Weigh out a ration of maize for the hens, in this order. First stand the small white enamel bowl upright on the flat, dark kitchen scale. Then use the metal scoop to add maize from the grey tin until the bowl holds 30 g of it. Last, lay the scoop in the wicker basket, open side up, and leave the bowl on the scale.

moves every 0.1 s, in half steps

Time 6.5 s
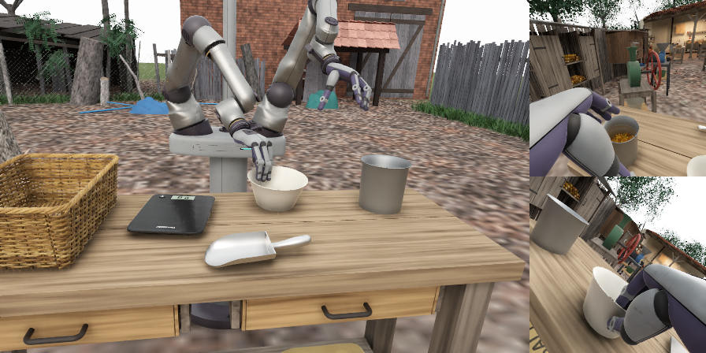C519 R500577496521591465548459423000t517543636i523558638m506557638r487565633 L553529517481583448422519560106t517512636i528385637m506384638r482384634

R479458486477508488500
R466456471479514488500
R444462454483524491500
R423474440490532495500t503527488i498481492m500491495r500496499
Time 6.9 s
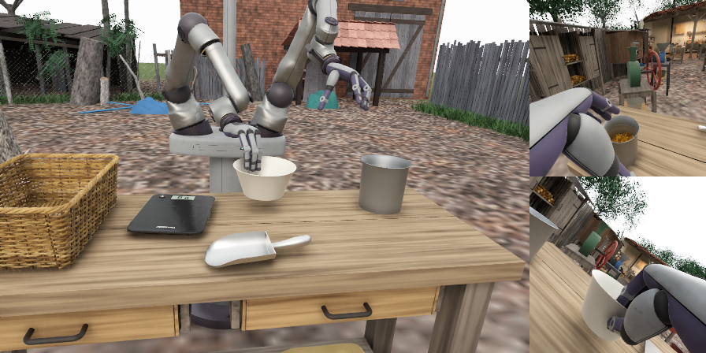C519 R493570490523584451537446424000t517543636i523558638m505557638r487565633 L553529517481583448422519560106t517512636i528385637m506384638r482384634

R405484431494538498500t503530486i498480490m500489494r500495498
R397490434498540500500t504533484i498477489
R395494440500540500500r500495498
R390496446502542500500
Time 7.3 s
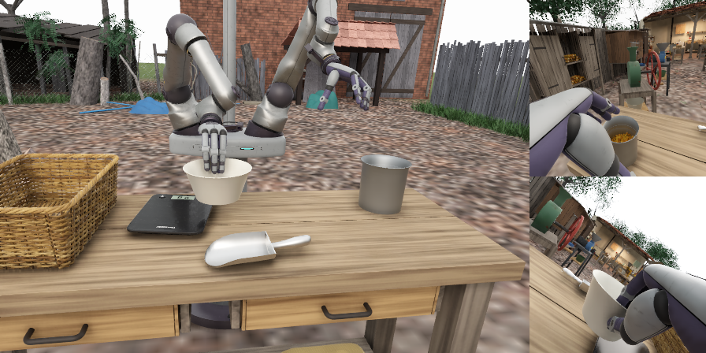C519 R467567474506583445510445417000t517544636i523558638m505557638r487564633 L553529517481583448422519560106t517512636i528385637m505384638r482384634

R398504456502540500500
R413514466502532500500
R436524479504524500500
R459530487502516500500
